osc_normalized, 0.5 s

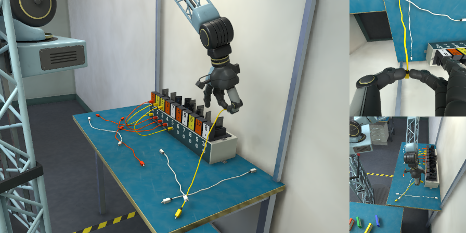R 523 -435 1145, 29 -10 -95, 46 88 5, 6, tips 0 -17 158, 30 94 176, 0 13 160, -30 94 176. Camera -370 -868 1493, 74 56 -37, 61 -79 4

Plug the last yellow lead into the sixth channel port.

[-0.214, 0.397, 0.512, -0.001, 0.006, 0.100, 1.00, 0.000, 0.000, 0.000, 0.000, 0.000, 0.000, 0.000, 0.000, 0.000, 0.000, 0.000, 0.000]
